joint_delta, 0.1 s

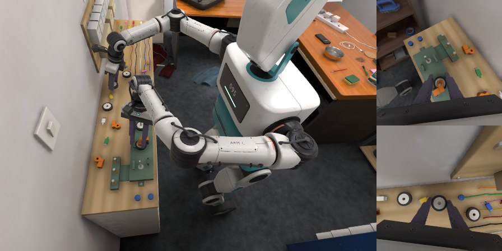R joints 87 59 -91 84 -102 76 -131, 567 -410 867, 24 -9 -97, -37 -93 0, 48. L joints 94 -7 -99 71 82 -99 139, 484 -21 894, 19 33 -92, 88 -48 1, 37. Torso joints 327. Base. Camera 460 404 1617, -23 -53 -82, -96 26 10

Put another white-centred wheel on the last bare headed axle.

R518473502571491535558490 L539600481629469563363500 B500500500
